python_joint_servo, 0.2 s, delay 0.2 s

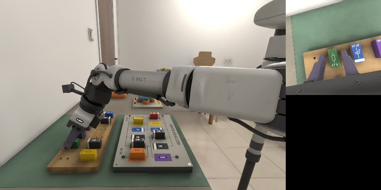R joints -51 101 92 96 103 64 -49, 889 29 48, 52 0 -85, -2 -100 -1, 37. Torso joints 528. Base. Camera 690 415 307, -4 -96 -29, -100 3 1
arm.servo_j([-0.895, 1.759, 1.613, 1.670, 1.799, 1.126, -0.855])
arm.gripper.move(0.037)
torso.move(0.528)
base.move(0.000, 0.000, 0.000)

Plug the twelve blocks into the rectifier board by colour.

arm.servo_j([-0.893, 1.747, 1.626, 1.674, 1.816, 1.115, -0.863])
arm.gripper.move(0.000)
